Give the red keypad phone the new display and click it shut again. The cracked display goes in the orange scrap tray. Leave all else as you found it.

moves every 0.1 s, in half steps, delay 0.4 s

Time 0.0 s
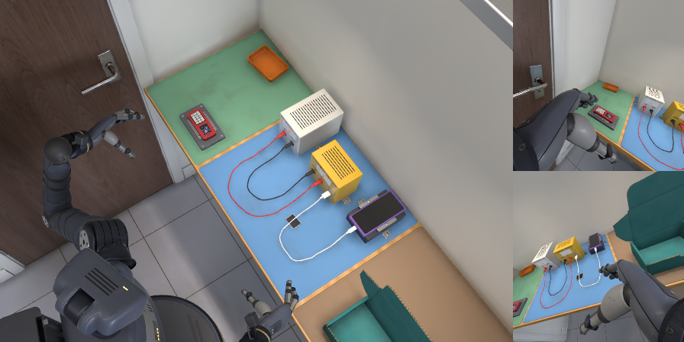C565 R504836322475554580597516520096t515488623i521606624m504606625r487607622l472604602e505863223 L409827430579562498486514402096t515512623i521394624m504394625r487393622l472396602e345876386

hold
R500496500 L500496500
R500486500e500488500 L500486500e500488500
R500474500e498474499 L500474500e501474498
R500462500e498462499 L500462500e499462497
R498454499e502454501 L498454499e498454503
R500446500e507450504 L498446499e498448511
R500452500e503454502 L500452500e498452506
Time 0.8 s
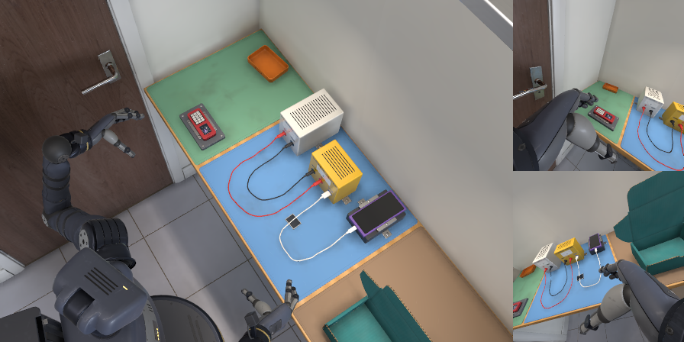C565 R504834322475554580597516520096t515488623i521606624m504606625r487607622l472604602e505862223 L410825430579562498486514402096t515512623i521394624m504394625r487393622l472396602e345875387

R500458500e500458500 L502458501e500458500
R500460500e498458499 L500460500e501460498
R500458500e500458500 L501458498e500458500
R500456500e500458500 L500456500e500458500
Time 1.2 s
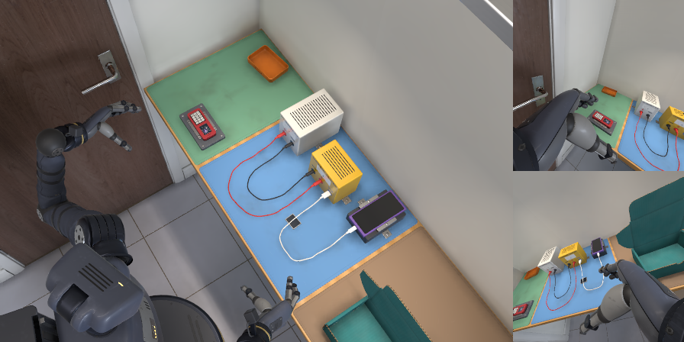C565 R504823322475554580597516520096t515488623i521606624m504606625r487607622l472604602e506853223 L409814430579562498486514402096t515512623i521394624m504394625r487393622l472396602e344865388

R500456500e500458500 L500458500e500458500
R500458500e498458499 L500458500e501460498
R500458500e498458499 L500458500e501458498
R500456500e500456500 L500456500e500456500
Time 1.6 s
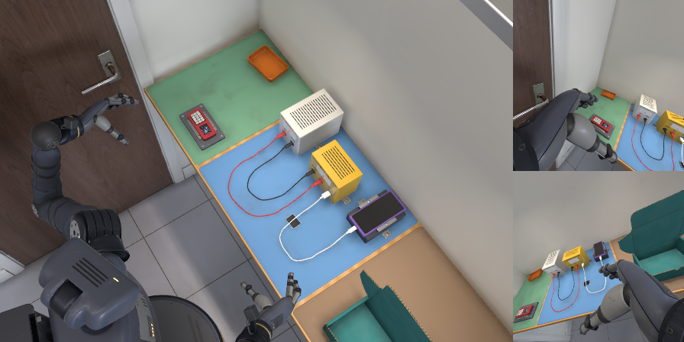C565 R504814322475554580597516520096t515488623i521606624m504606625r487607622l472604602e506843223 L410806430579562498486514402096t515512623i521394624m504394625r487393622l472396602e344856388

R498458499e500458500 L498456499e500458500
R498458499e500458500 L500456500e500458500
R500462500e497462498 L500462500e501462496
R500472500e493470493 L500474500e503472488
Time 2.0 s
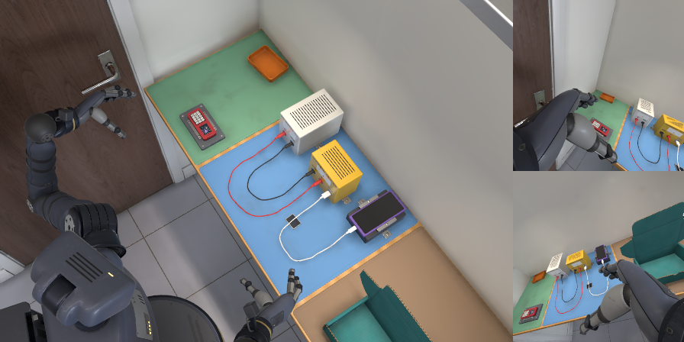C565 R504805322475554580597516520096t515488623i521606624m504606625r487607622l472604602e506834223 L410796430579562498486514402096t515512623i521394624m504394625r487393622l472396602e344847388

R500488500 L501488498e502486489
hold
hold
L499498502
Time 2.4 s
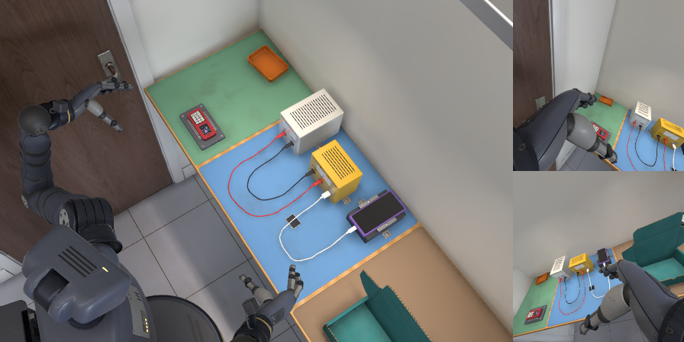C565 R504796322475554580597516520096t515488623i521606624m504606625r487607622l472604602e505824223 L409787430579562498486514402096t515512623i521394624m504394625r487393622l472396602e345836387

hold
hold
Rm500497500
Ri498500500m500480498r500487501l500497502
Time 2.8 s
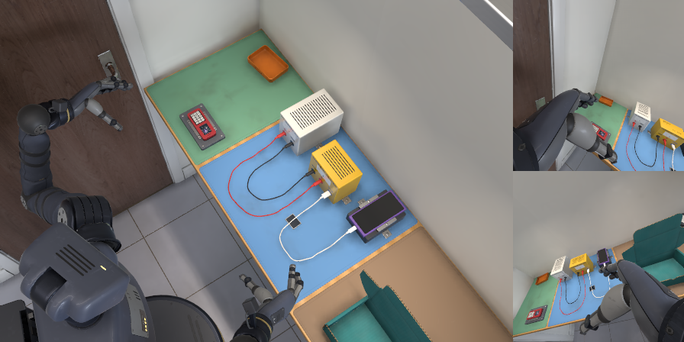C565 R504796322475554580597516520096t515488623i521606624m504606625r487607622l472604602e505823223 L410787430579562498487514402096t515512623i521394624m504394625r487393622l472396602e345836386

Ri496500500m501453483r500460494l502476507
Ri495500500m502444459r502439468l506444494
Rm502461454r503449451l507439465
Ri498500500m501485467r502476453l504462454
Rr501496474l501491465
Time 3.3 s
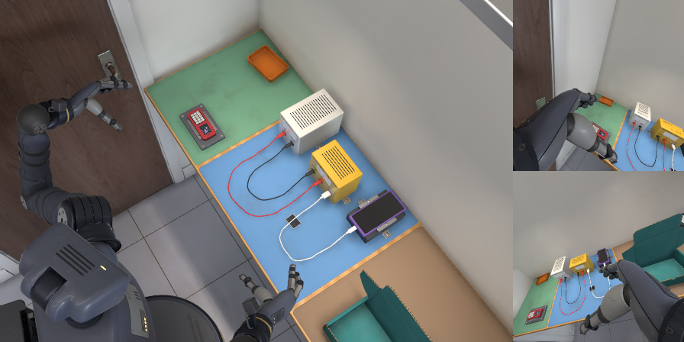C565 R504796322475554580597516520096t515488623i521606624m504600625r487604622l472604603e505823223 L409787430579562498486514402096t515512623i521394624m504394625r487393622l472396602e345836386

Rl500500488
Rr500500498l501500498
Rr500500499l501500498 Lm500503500
Li498500500m500520498r500513502l500503502
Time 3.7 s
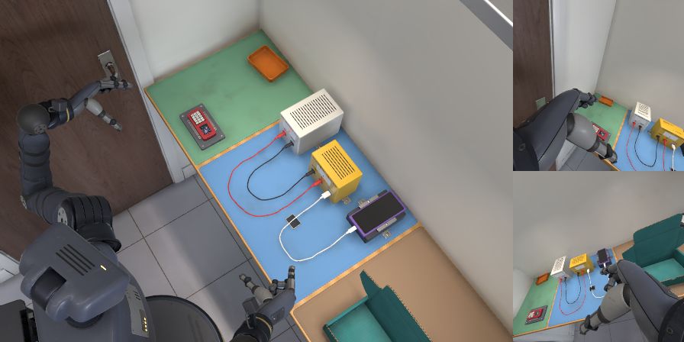C565 R504796322475554580597516520071t515488623i516604624m506544578r490540576l479538575e505823223 L409787430579562498486514402096t515512623i521394624m504394625r487393622l472396602e345836386

Li496500500m500547483r501546492l502524507
Li495500500m502556459r502561468l506556494
Rl500501499 Lm502539454r502549450l507561465
Li498500500m502515467r501520456l504538454
Lr501504476l501509464
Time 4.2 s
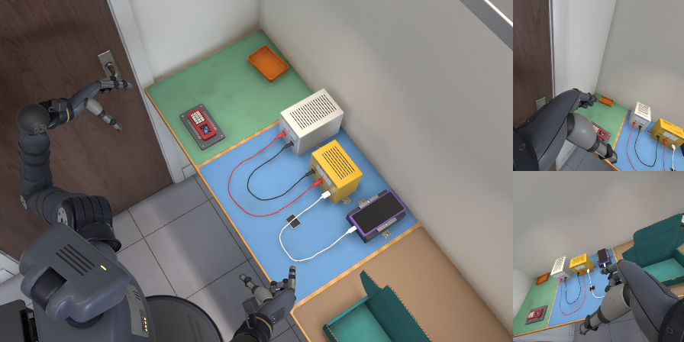C565 R504796322475554580597516520072t515488623i516605624m506544575r490540566l479538561e505823223 L409787430579562498486514402096t515512623i521394624m504400625r487396622l472396603e345836386

Ll500500488
Rt500502500i500499500 Lt500499500i500502500r501500496l501499495
R501502503502500511500t500510501i500491501 L517508497503508499500t500490501i500510501r500500498
R500504507504500527500t500513501i500488501 L536522493506520499500t500487501i500512501
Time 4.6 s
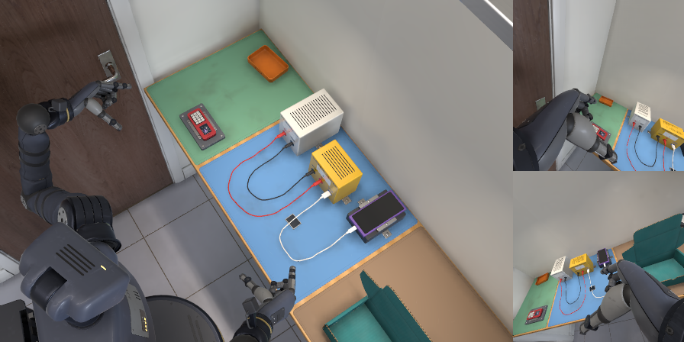C565 R504796322475554580597516520072t515488623i516605624m506544575r490540566l479539560e505823223 L409787430579562498487514402071t515512623i516396624m506456578r490460576l479462575e345836386

R500510514508502546500t500515501i500484501 L562540486511532495500t500486499i499515494
R503512521511502563500t500513500i500486500 L584554479516542491500t500488494i500514488
R503512524513504578500t500509501i500490501m500500499 L598562469518546483500t500487486i501513483
R506508523514506588500t500503500i500499500e481540536 L601564459518544476500t500489484i501511488
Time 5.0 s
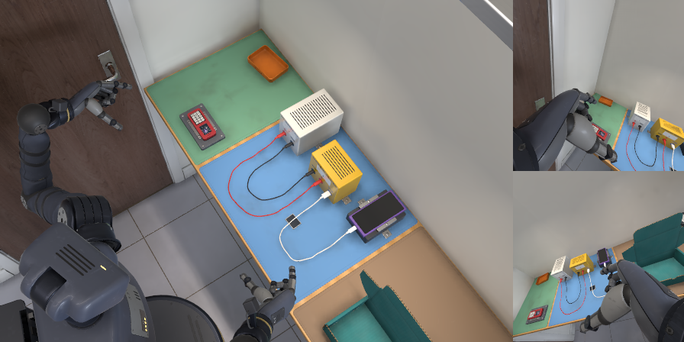C565 R504796322473553581596519520067t515491624i516602624m506544575r490540566l479539560e505824223 L410788429579562497484515402067t515509624i516399625m506456575r490459567l479461560e345837386

R510502521514508591500t500510500i500491500l500500499e478542536 L601562452518536466500t501490488i500503494
R515498517511510592500t500498500i499500500l500499500e480536534 L600560444518528459500t500495494i500503499
R522494514511512592500t500504500i500494500 L600558439514518457500t500497498i500503500
R529492510510512590500t500497500i500504500m500500501 L600558437510506459500t500498500i500503500e586540360
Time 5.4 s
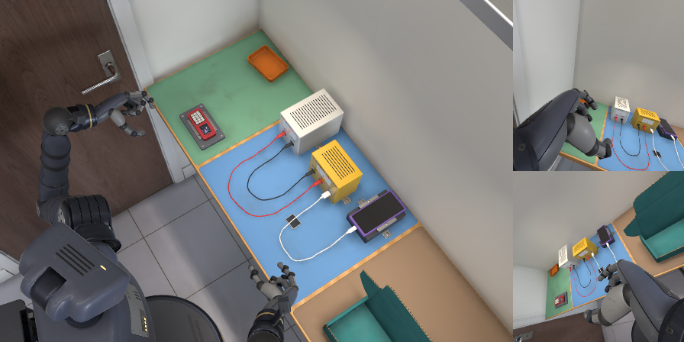C565 R503797326456531584580557521041t515508624i516584625m506544574r490540566l479539560e503829227 L427798424579558480459526413038t515491618i516419613m506456575r490460566l479461560e354847380

R536490507509512592500l501500500 L600560444514502476500t500500501i500501500e523510397
R543490504509514592500 L597566452522502500500t500497500i500503499m500500499r500500499e463488466
R548490503507514591500 L595570455529504514500t500501500i500501500m500500499r500500499e438482521
R554492502506512593500 L594570449534506518500t500498499i500503499l500500499e441482552
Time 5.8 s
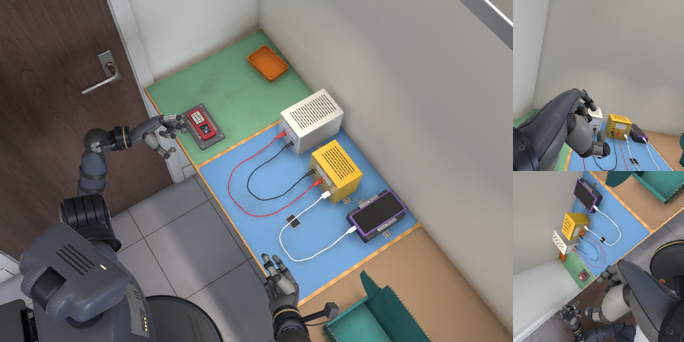C565 R506795331455491589528593524036t515511625i515581626m506544574r490540566l478539560e498837235 L449811413587538468452549427026t516481606i516425607m506456575r490460566l479461560e374862360

R564492497507512594500 L596562439537508517500t501500500i500499501m500500501r500500501l500499500e459482569
R570498492509512592500 L594556428541508518500m500500501l501500500e489490567
R577502486509512592500 L586546420545510515500l500500501e524506535
R580506484509510592500 L577538419546512511500i500499500e547516509
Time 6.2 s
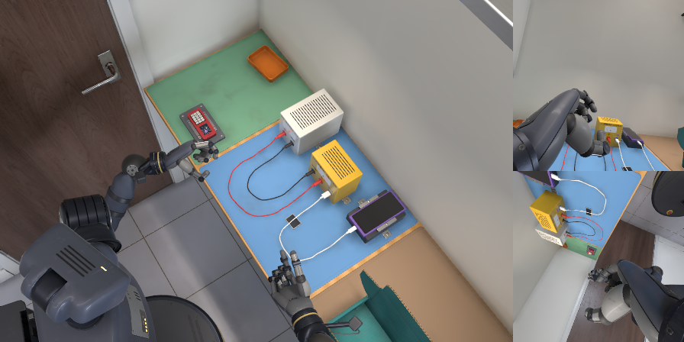C565 R516792332481463591465589529038t515510625i515583626m506544575r490540566l479539560e494842240 L470824402588537471453561437022t516480607i517428607m506456574r490460566l479461560e372862350

R584510479511510592500 L561526433538510508500e538510511
R586518475513510593500 L541518453528506504500e526506512
R587522474516508592500 L522510474516504501500l500500499
R584522474517508590500e493506493 L507504490506502502500
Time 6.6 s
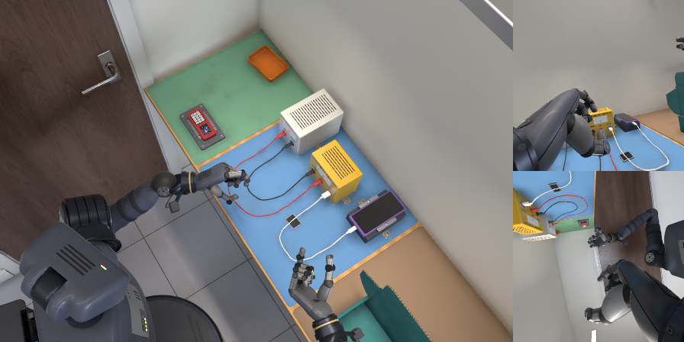C565 R533791330518457589420546538038t515510625i515583626m506544575r490540566l479539560e491845244 L490837388581555479441570460023t517480607i517427608m506456575r490460566l479461560e370861361

R560518492522510589500e482514491
R529510517529514586500e467526492 Ll501500500
R497510537533514584500e454534493
R477516545535512585500e453532483
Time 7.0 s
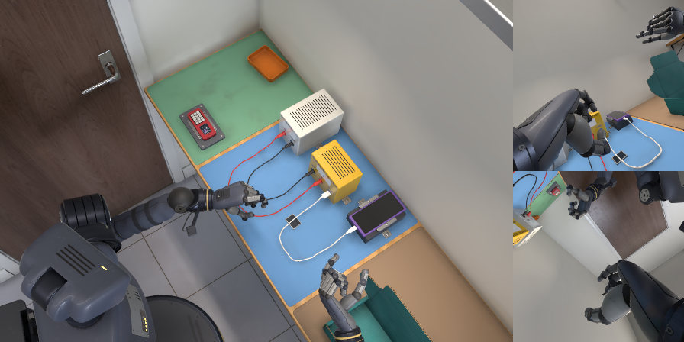C565 R552795325548473584412481544038t515510625i515583626m506544575r490540566l479539560e489847246 L499842377577562487437575479023t517480607i517427608m506456575r490460567l478461560e376863363

R465536542533512587500e454528472
R458552534532510586500e467518456
R449568526529510586500e483504438
R441584521526512587500e490498443
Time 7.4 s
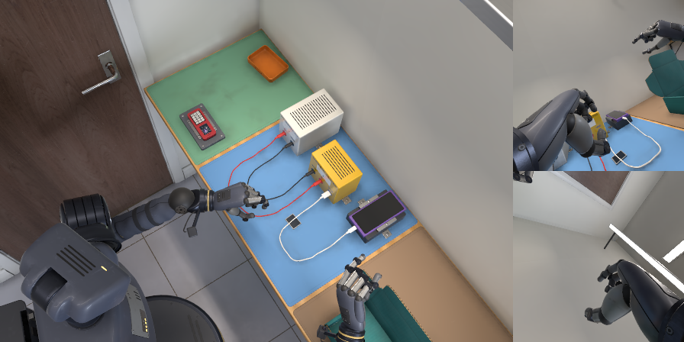C565 R562799327565495576447425540038t515510625i515583626m506544575r490540566l479539560e484851244 L499842377577563487436574480023t517480607i517427608m506456575r490460567l479461560e377863363

R433600513522514586500e477506463
R426606506517514583500
R428600500511512574500
R435586497507512562500
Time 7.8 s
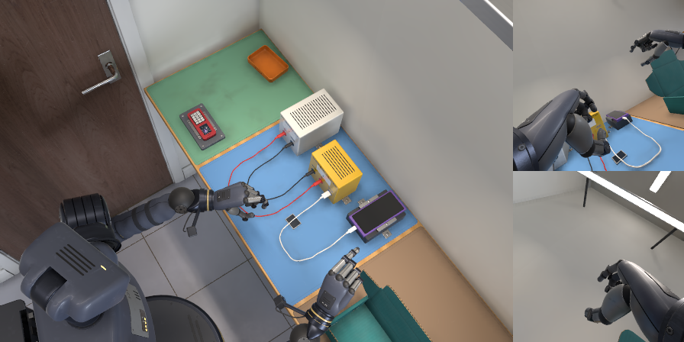C565 R553811334565521573508403521038t515510625i515583626m506544575r490540566l479539560e478854235 L499842377577562487436574480023t517480607i517427608m506456575r490460567l479461560e377863363

R450564496503510545500
R463544497502506530500
R479524498499502516500
hold
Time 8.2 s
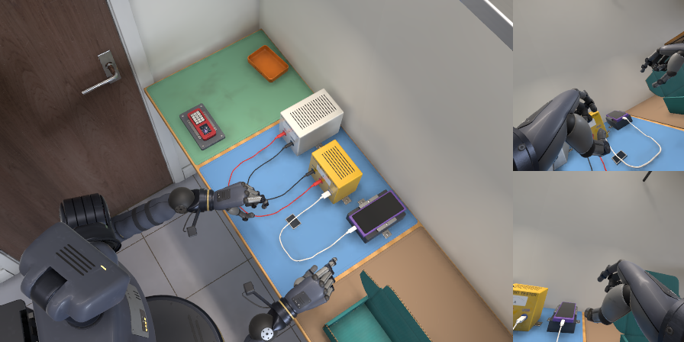C565 R538833336551547572564424505038t515510625i515583626m506544575r490540566l479539560e469858230 L499842377577562487436574480023t517480607i517427608m506456575r490460567l479461560e377863363

hold
hold
hold
B500500503
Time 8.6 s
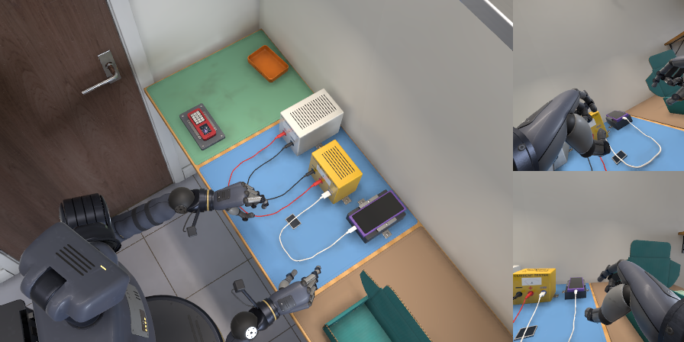C565 R529844335541558571581442500038t515510625i515583626m506544575r490540566l479539560e461861231 L499842377577562487436574480023t517480607i517427608m506456575r490460567l479461560e376863363

B500500511
B500500523
R499500502 B500500534
B500500543
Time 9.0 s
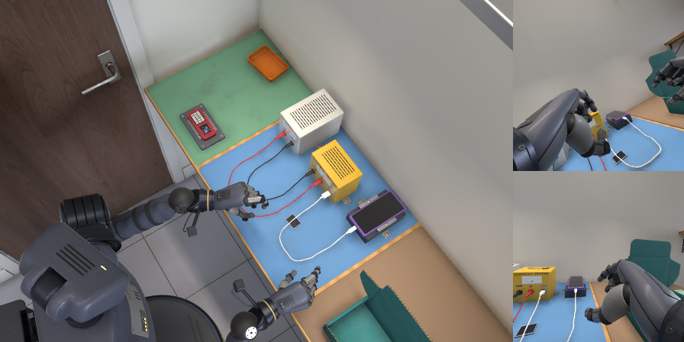C565 R529844335541558571582442501038t515510625i515583626m506544575r490540566l479539560e462861231 L499842377577562487436574480023t517480607i517427608m506456575r490460567l479461560e376863363

L499500502 B500500552
R499500502 L497500501 B500500560
Re506498499 L497500501 B500500567
B500500572
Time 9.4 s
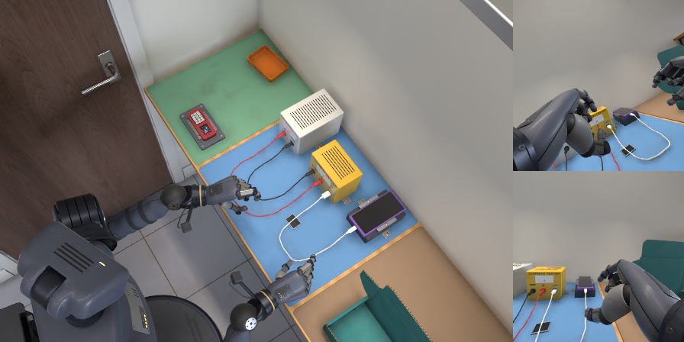C565 R525844345535558573581442507038t515510625i515583626m506544575r490540566l479539560e465861235 L493842384578563493438574475023t517480607i517427608m506456575r490460567l479461560e372863361

B500500576
B500500579
B500500581
B500500582
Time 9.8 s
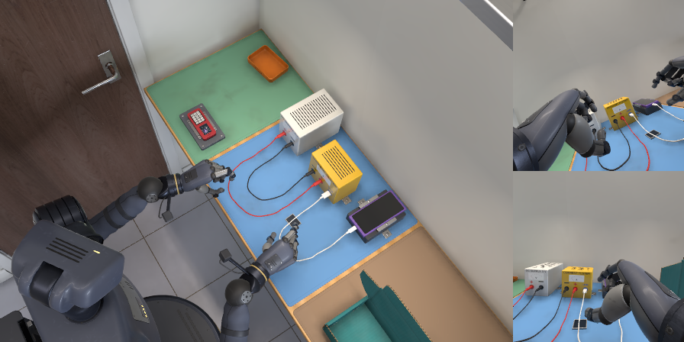C565 R513844367521558579579442522038t515510625i515583626m506544575r490540566l479539560e474861247 L474842399578562507444574464023t517480607i517427608m506456575r490460567l479461560e360862355

B500500580
B500500577
B500500572
B500500567
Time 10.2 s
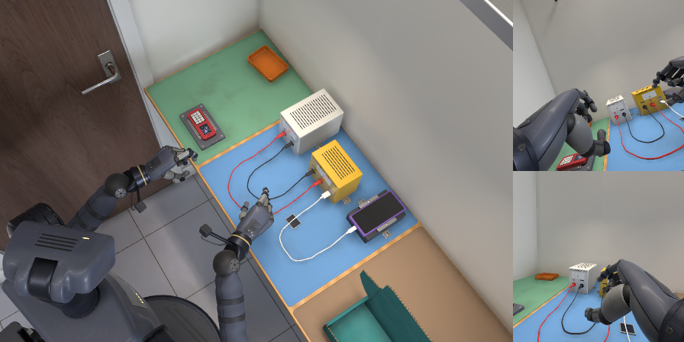C565 R493844391502558581571442539038t515510625i515583626m506544575r490540566l479539560e483861265 L447842414574562525454574452023t517480607i517427608m506456575r490460567l479461560e347862345

B500500560
B500500552
B500500543
B500500533
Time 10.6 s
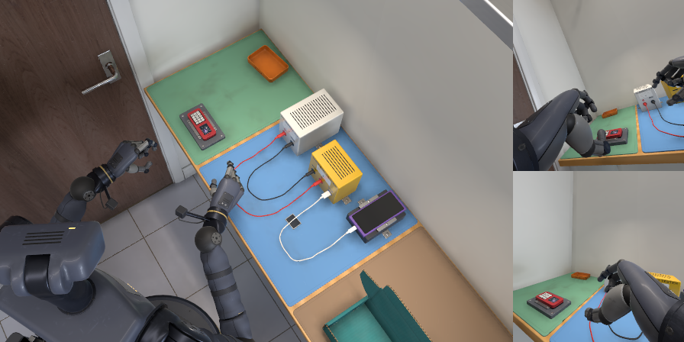C565 R468844410484558580561442554038t515510625i515583626m506544575r490540566l479539560e487861285 L418842421566562541466574443023t517480607i517427608m506456575r490460567l479461560e336862331

B500500523
R503500499 L503500499 B500500512
R504500498 L504500501 B504500504
B514500500
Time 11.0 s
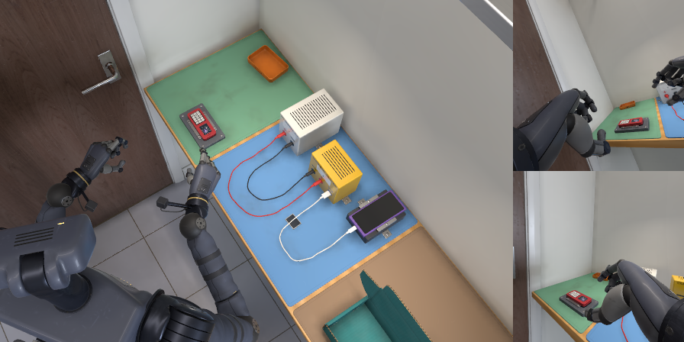C565 R450844418473558577552442563038t515510625i515583626m506544575r490540566l479539560e487861299 L399842422560562550474574438023t517480607i517427608m506456575r490460567l479461560e331862320

B529500499
B543500499
B552500499
B557500499
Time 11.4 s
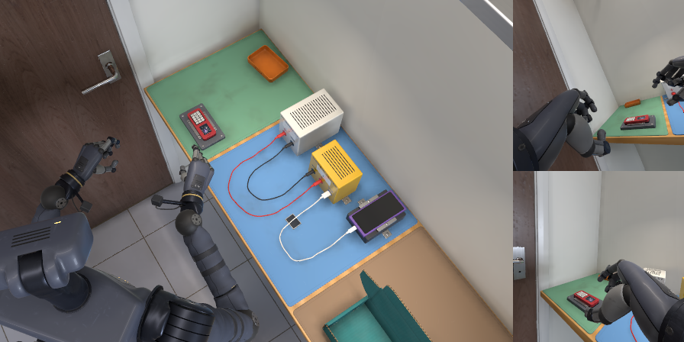C565 R446844420470558576550442564038t515510625i515583626m506544575r490540566l479539560e487861303 L395841423558562553477575438023t517480607i517427608m506456575r490460567l479461560e330863317

B558500499
B554500500
B545500500
B533500500
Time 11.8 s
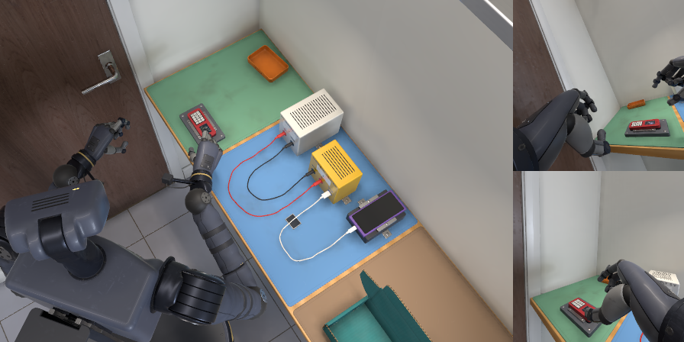C565 R453844439470558576550442564038t515510625i515583626m506544575r490540566l479539560e492861318 L402842441558563552476574437023t517480607i517427608m506456575r490460567l479461560e335863333

B517500500
B505500496
L497494491 B500500486
B499500471
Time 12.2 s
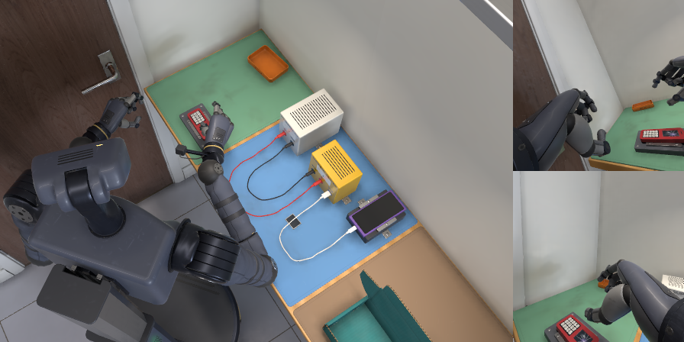C565 R460845459470558576550442564038t515510625i515583626m506544575r490540566l479539560e499861340 L409842462558563552476574437023t517480607i517427608m506456575r490460567l479461560e343863355

R503502502 B499500457
R505502503499502502500 L505502503 B500500446
B500500437
R502498497 L502498497 B500500430
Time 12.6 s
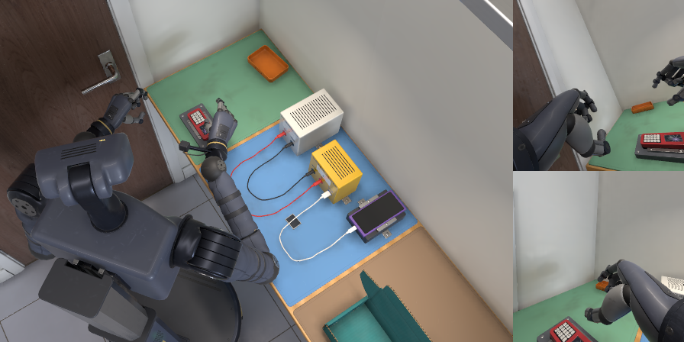C565 R463844459472558577552442563038t515510625i515583626m506544575r490540566l479539560e501861343 L412841463560562551475575438023t517480607i517427608m506456575r490460567l479461560e344863360

B500500425
B500500424
B500500427
B500500432
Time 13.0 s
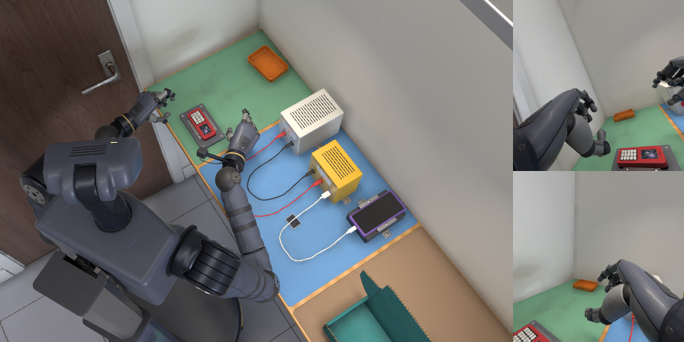C565 R484844450486558580562443553038t515510625i515583626m506544575r490540566l479539560e501861329 L435842462567563540465574443023t517480607i517427608m506456575r490460567l479461560e349863370

B500500440
B500500450
R497500501 L499500502 B500500463
B500500476
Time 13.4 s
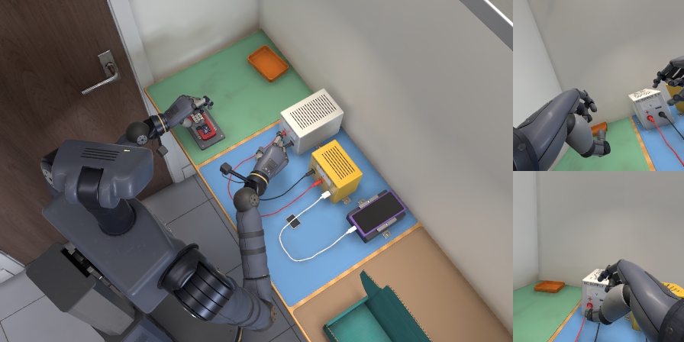C565 R509844431504558581572443538038t515510625i515583626m506544575r490540566l479539560e498861310 L463842455574563524453574452023t517480607i517427608m506456575r490460567l479461560e359863383

R498500503 B500500490
R498500503 L496500502
hold
hold
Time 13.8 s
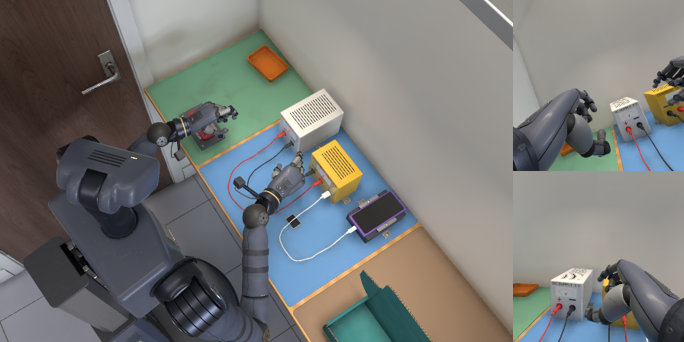C565 R521844417515558580577443528038t515510625i515583626m506544575r490540566l479539560e493861298 L479842447577563514447574459023t517480607i517427608m506456575r490460567l479461560e368863391

hold
hold
R485506516500498507500 L495504511501498503500
R465514534498494513500 L492510523503498507500
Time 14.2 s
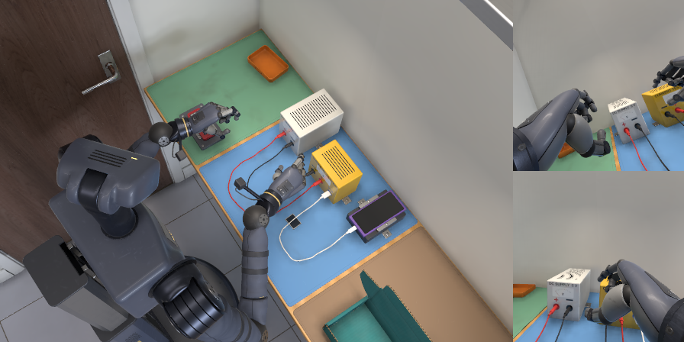C565 R521844417515558580577442527038t515510625i515583626m506544575r490540566l479539560e492861297 L479842447577562513447574460023t517480607i517427608m506456575r490460567l479461560e368863393

R446522553498490521500 L487514537503496509500
R434526564498488525500e481504554 L482518548504496512500
R426528568496488528500e479502561 L478522555503494514500
R421528568494488527500e475500563 L477520559504494515500
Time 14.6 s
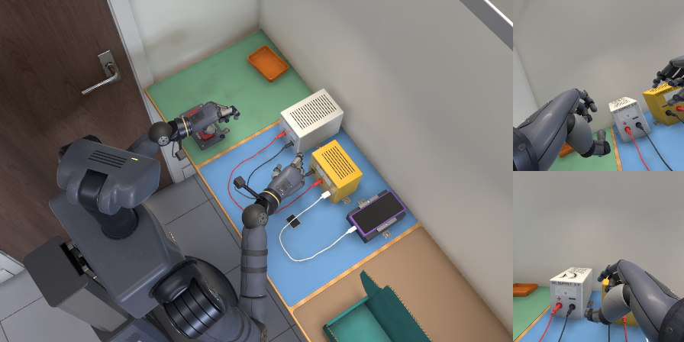C565 R519845419512559580579445528038t515510625i515583626m506544575r490540566l479539560e492861298 L479842448576564514446574459023t517480607i517427608m506456575r490460567l479461560e368862393

R416524565493488524500e471500562 L475520563504492515500
R416522562492488523500e469498561 L474518562504492515500
R412518560490488522500e483490561 L472516561504492515500
R409516555488488521500e511478563 L471512562504492515500
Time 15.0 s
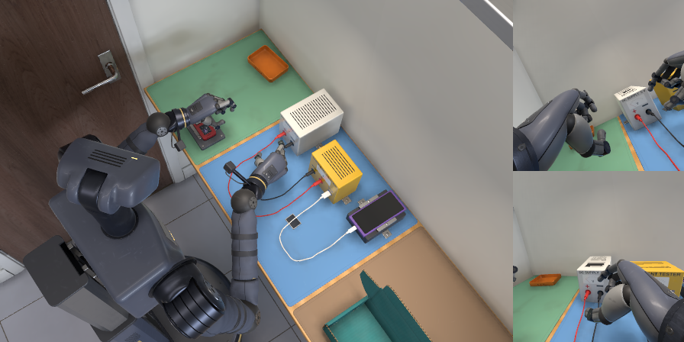C565 R504851433495561579585461536038t515510625i515583626m506544575r490540566l479539560e487862309 L475846459569570518441570459023t517480607i517427608m506456575r490460567l479461560e366861399

R409518550487490520500e530470563 L472510563504492515500
R411524547485490516500e533466565 L473510559504492515500
R414532539484492513500e529462565 L475508553504492512500
R420534533483494511500e524462562 L477504545503494509500
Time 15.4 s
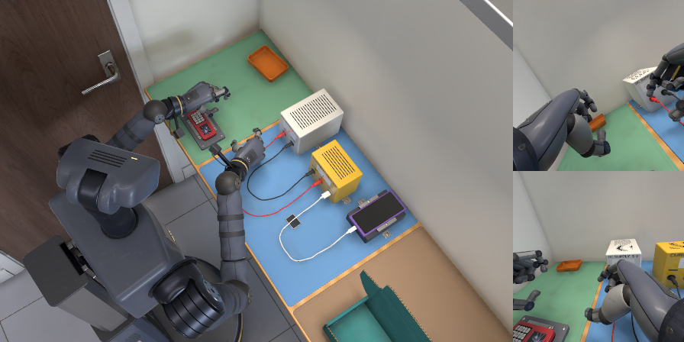C565 R484856446477564574586479545038t515510625i515583626m506544575r490540566l479539560e482861322 L468850472560576524436564458023t517480607i517427608m506456575r490460567l479461560e364859407

R440532525486494507500e517466550 L483502532503496507500
R460524517489496505500e511474534 L488502521501496506500
R479512506e506486516 L495500511
hold
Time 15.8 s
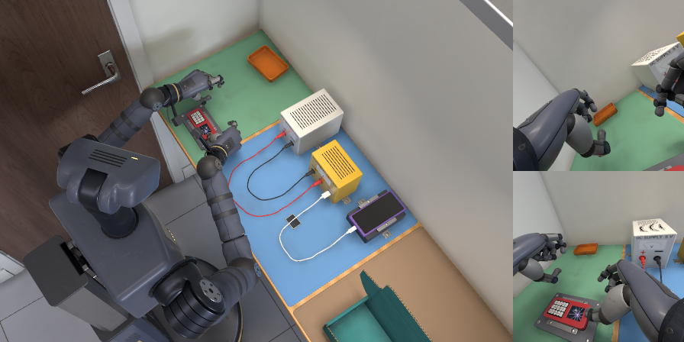C565 R465862455466568565585494552038t515510625i515583626m506544575r490540566l479539560e487855336 L462852485551581530432559456023t517480607i517427608m506456575r490460567l479461560e363856414

R501500498
hold
hold
hold
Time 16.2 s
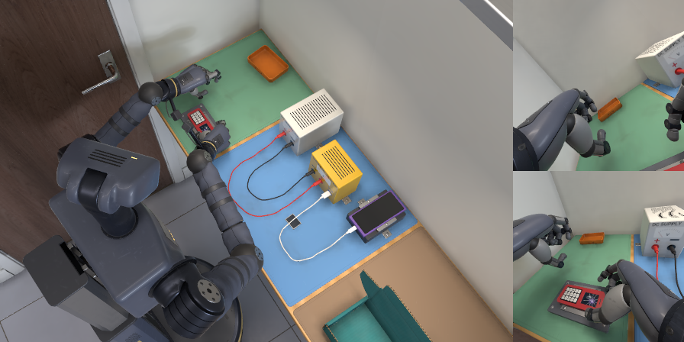C565 R457866458462571560584500554038t515510625i515583626m506544575r490540566l479539560e490849344 L460853489548582531431557455023t517480607i517427608m506456575r490460567l479461560e362855417

hold
hold
hold
L501500498
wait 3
R498514496e510496499
R496526495e519492501
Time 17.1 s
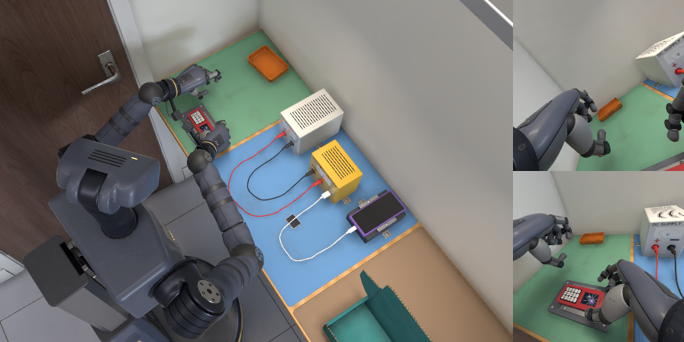C565 R458866458462571560584500554038t515510625i515583626m506544575r490540566l479539560e490849344 L460853489548582531431557455023t517480607i517427608m506456575r490460567l479461560e362855417

R498530496e517492499
R499526497e512494501
R499522497e511494502
R500518500e509494504
R500510500e506496502
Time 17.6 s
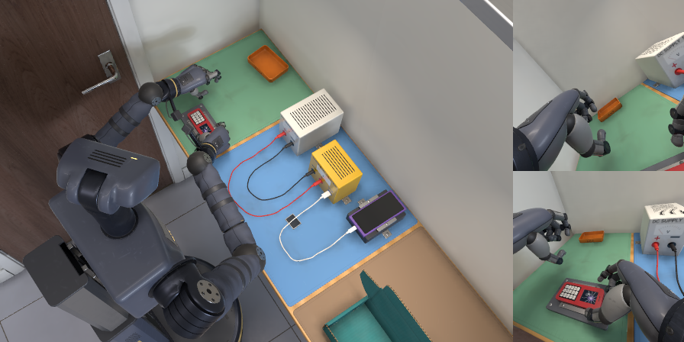C565 R457869457462571560584499554038t515510625i515583626m506544575r490540566l479539560e492848344 L460853489548582531431557455023t517480607i517427608m506456575r490460567l479461560e362855417

hold
hold
Rt500504500i500496500
Ri500495500
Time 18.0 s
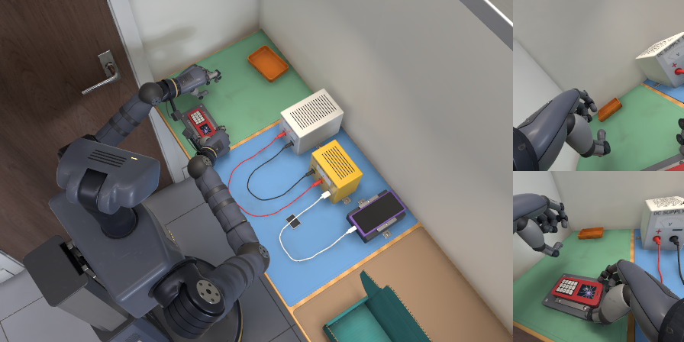C565 R457874457462571560584499554038t515510625i515583626m506544575r490540566l479539560e494847344 L460853489548582531431557455023t517480607i517427608m506456575r490460567l479461560e362855417

Rt500504500
Rt500503500i500495500
Rt500503500i499500500
Rt500504500i500501500
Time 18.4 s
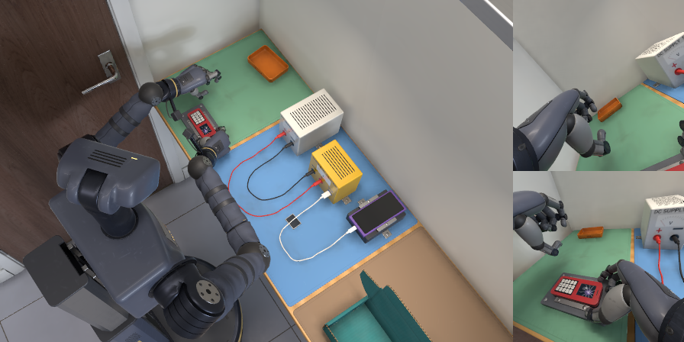C565 R457874457462571560584500554036t515512625i515581626m506544575r490540566l479539560e494847344 L460853489548582531431557455023t517480607i517427608m506456575r490460567l479461560e362855417

Rt500503499i500495499
R500502500t501514498i502484498m501500497r500500498l500501498
Rt502524495i503475495r500500497l500500497
Rt502528493i503473493m500500497l501500497
Rt502530493i503473493m500500497r500500497l501500497
Rm500500497r500500497
Rm500500497l500500498
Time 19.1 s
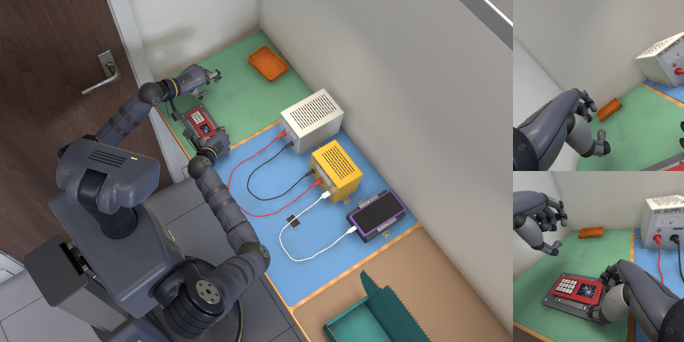C565 R457874457462571560584499554030t515515624i515577625m506544574r490540566l479539559e494847344 L460853489548582531431557455023t517480607i517427608m506456575r490460567l479461560e362855417

Ri502473493m500500497r500500497l500500498
hold
R500498500m500500497r500501497l500501498
R500490500e507494504
